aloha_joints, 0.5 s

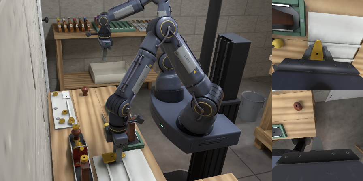R joints 14 5 -12 104 -19 64 -19, 353 -416 1031, 0 0 -100, 0 -100 0, 0. L joints -41 49 -60 110 32 42 150, 433 224 890, 0 0 -100, 0 100 0, 39. Torso joints 527. Base. Camera 651 1018 1612, -29 -83 -47, -95 30 6
[-0.724, 0.857, -1.044, 1.914, 0.553, 0.740, 2.612, 0.36, 0.248, 0.081, -0.213, 1.811, -0.329, 1.111, -0.337, 0.00, 0.527, 0.000, 0.000, 0.000]

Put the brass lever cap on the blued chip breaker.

[-0.826, 0.807, -1.129, 1.898, 0.480, 0.831, 2.647, 0.00, 0.249, 0.080, -0.213, 1.811, -0.329, 1.111, -0.338, 0.00, 0.527, 0.000, 0.000, 0.000]
